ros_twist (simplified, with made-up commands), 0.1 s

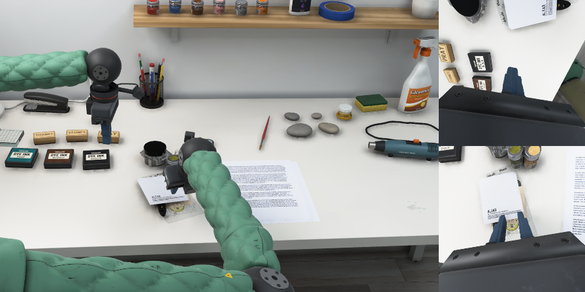R 884 9 811, 28 50 -82, 87 -49 0, 25. L 823 212 900, -1 0 -100, -81 -59 0, 0. Camera -75 -838 1754, 67 51 -54, 63 -78 5

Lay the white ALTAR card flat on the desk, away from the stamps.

right_twist: {linear: {x: 0.009, y: 0.019, z: -0.067}, angular: {x: 0.00, y: 0.00, z: 0.00}}
right_gripper: {position: 0.025}
left_twist: {linear: {x: 0.064, y: -0.105, z: -0.079}, angular: {x: -0.06, y: -0.03, z: -0.66}}
left_gripper: {position: 0.000}
